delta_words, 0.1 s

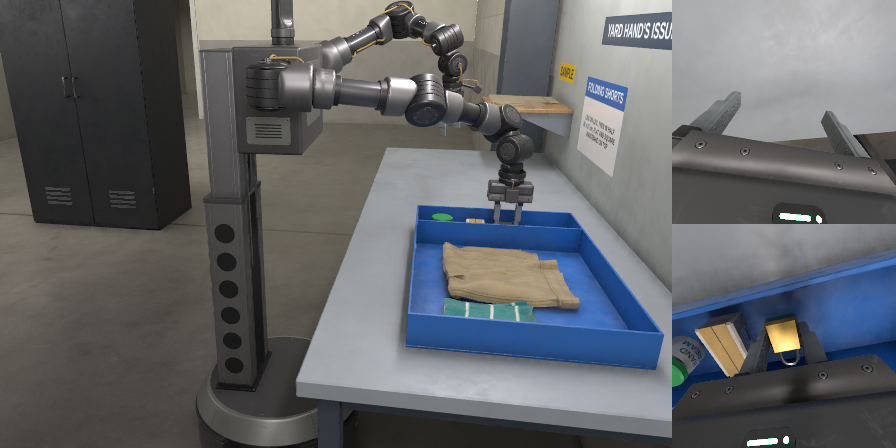R 461 497 1374, -1 100 0, 99 1 -17, 40. L 382 306 1806, 5 100 8, -56 9 -83, 110. Base. Camera 1359, 0 34 94, 100 0 0

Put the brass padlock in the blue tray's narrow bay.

R down 18 tipaway 0 close 8 L right 0 tipaway 0
